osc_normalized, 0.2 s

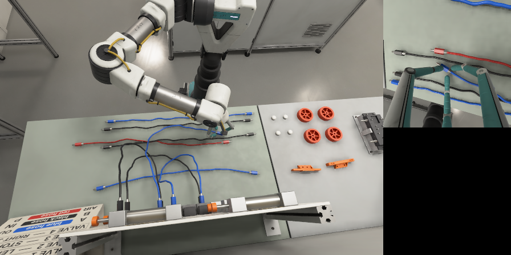R 447 29 21, 3 18 -98, -19 -97 -18, 24, tips 0 -18 198, 16 10 199, -16 10 199. Base. Camera 797 -125 904, -38 3 -93, -6 100 6

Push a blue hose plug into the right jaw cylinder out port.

[0.003, 0.018, -0.002, 0.000, 0.000, 0.000, 0.71, 0.000, 0.000, 0.000, 0.000, 0.000, 0.000, 0.000, 0.000, 0.000, 0.000, 0.000, 0.000]
